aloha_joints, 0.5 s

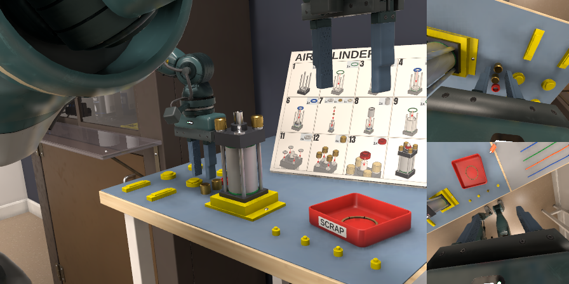R joints 126 62 -113 124 -71 89 -108, 361 -248 251, 1 0 -100, -23 -97 0, 78. L joints 91 35 -112 99 -92 69 65, 454 146 49, 0 1 -100, -1 100 1, 32. Torso joints 413. Base. Camera -113 -530 310, 65 73 -22, 73 -68 -8
[1.596, 0.602, -1.954, 1.726, -1.610, 1.208, 1.138, 0.29, 2.203, 1.075, -1.964, 2.158, -1.247, 1.556, -1.883, 0.71, 0.413, 0.000, 0.000, 0.000]

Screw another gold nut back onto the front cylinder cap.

[1.541, 0.582, -1.986, 1.684, -1.653, 1.150, 1.136, 0.29, 2.195, 1.076, -1.969, 2.162, -1.257, 1.547, -1.881, 0.71, 0.417, 0.000, 0.000, 0.000]
